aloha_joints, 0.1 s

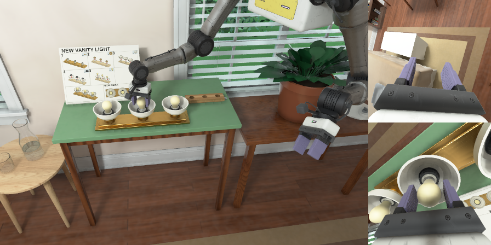R joints 27 5 -2 57 5 -83 131, 557 -271 118, 1 -1 -100, 74 -67 1, 57. L joints -31 13 28 132 18 -59 145, 307 452 302, 70 26 -67, -20 -83 -53, 57. Torso joints 621. Base. Camera 923 765 874, -39 -67 -63, -87 49 2
[-0.549, 0.221, 0.484, 2.300, 0.308, -1.023, 2.525, 0.61, 0.468, 0.082, -0.040, 0.989, 0.085, -1.450, 2.292, 0.60, 0.621, 0.000, 0.000, 0.000]

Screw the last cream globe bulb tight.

[-0.549, 0.221, 0.484, 2.301, 0.308, -1.023, 2.524, 0.61, 0.471, 0.137, -0.150, 0.992, 0.187, -1.440, 1.856, 0.60, 0.621, 0.000, 0.000, 0.000]
